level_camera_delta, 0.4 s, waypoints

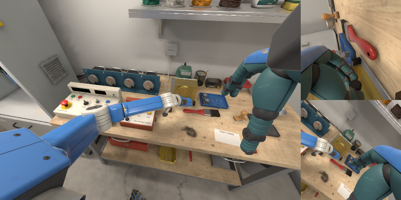R 146 156 128, 0 100 0, 24 0 97, 96, tips 15 -12 123, 21 106 124, 4 106 125. L 212 540 544, 15 57 80, -98 0 18, 16, tips 15 -27 124, 21 -62 125, 4 -54 126. Base. Camera 1493, 0 70 71, 100 0 0

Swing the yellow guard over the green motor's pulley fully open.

R500500500500500500500t500500500 L498496497500500500484t501482495i500512496m500507496 B500500500
